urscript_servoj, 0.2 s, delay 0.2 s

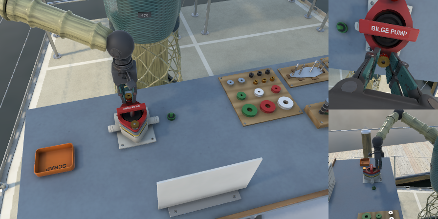R joints 118 38 64 118 106 73 -108, 628 -87 124, 0 0 -100, 1 -100 0, 25. Torso joints 598. Base. Camera 1305 -17 879, -62 6 -78, 10 100 0
servoj([2.0647, 0.6660, 1.1103, 2.0625, 1.8587, 1.2782, -1.8883])
rq_move(197)
set_torso([0.598])
set_base([0.000, 0.000, 0.0000])

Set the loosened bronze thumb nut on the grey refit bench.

servoj([2.0183, 0.6847, 1.1772, 2.0618, 1.8311, 1.3324, -2.6993])
rq_move(255)
set_base([0.000, 0.000, -0.0003])
